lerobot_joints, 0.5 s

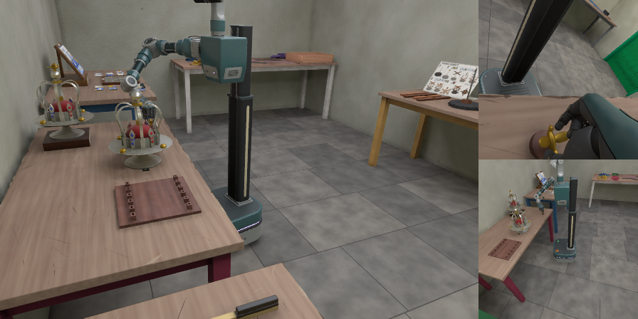R joints 88 65 -120 105 122 -63 -106, 357 -222 779, 0 1 -100, -61 79 1, 19, tips 15 23 124, 15 70 125, 6 44 74, -10 40 66, -21 39 60. Torso joints 656. Base. Camera 950 1458 1308, -53 -74 -40, -82 57 3
{"j1.pos": 88.1, "j2.pos": 65.2, "j3.pos": -120.3, "j4.pos": 105.3, "j5.pos": 122.2, "j6.pos": -63.0, "j7.pos": -105.7, "grip.pos": 20, "thumb_x.pos": 15.3, "thumb_y.pos": 23.1, "thumb_z.pos": 124.0, "index_x.pos": 15.0, "index_y.pos": 70.0, "index_z.pos": 125.2, "middle_x.pos": 6.4, "middle_y.pos": 43.7, "middle_z.pos": 74.4, "ring_x.pos": -9.6, "ring_y.pos": 40.2, "ring_z.pos": 66.0, "little_x.pos": -21.4, "little_y.pos": 38.9, "little_z.pos": 60.0, "t1.pos": 655.9, "forward.pos": 0.0, "left.pos": 0.0, "turn_left.pos": 0.0}

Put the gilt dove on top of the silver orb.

{"j1.pos": 86.3, "j2.pos": 64.0, "j3.pos": -120.9, "j4.pos": 103.6, "j5.pos": 122.2, "j6.pos": -61.3, "j7.pos": -107.4, "grip.pos": 19, "thumb_x.pos": 15.4, "thumb_y.pos": 22.9, "thumb_z.pos": 124.1, "index_x.pos": 14.7, "index_y.pos": 70.2, "index_z.pos": 125.2, "middle_x.pos": 6.3, "middle_y.pos": 43.9, "middle_z.pos": 74.9, "ring_x.pos": -9.6, "ring_y.pos": 39.7, "ring_z.pos": 65.7, "little_x.pos": -21.2, "little_y.pos": 38.9, "little_z.pos": 60.0, "t1.pos": 656.2, "forward.pos": 0.0, "left.pos": 0.0, "turn_left.pos": 0.0}
